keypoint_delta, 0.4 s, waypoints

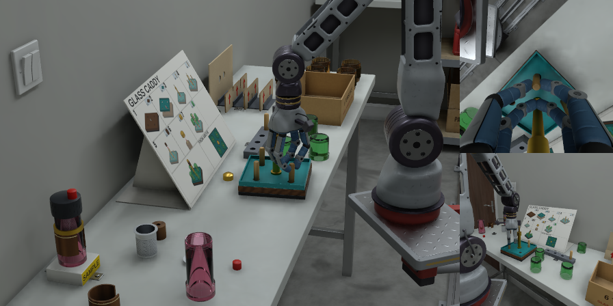R 125 779 1703, 0 100 0, -83 0 -56, 8, tips 18 -12 146, 18 12 146, -18 5 144, -18 -5 144. Base. Camera 1672, -1 40 92, 100 2 0

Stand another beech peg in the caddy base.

R500500501503500501496500495t500498500i500501500m500501500r500499500 B500500500
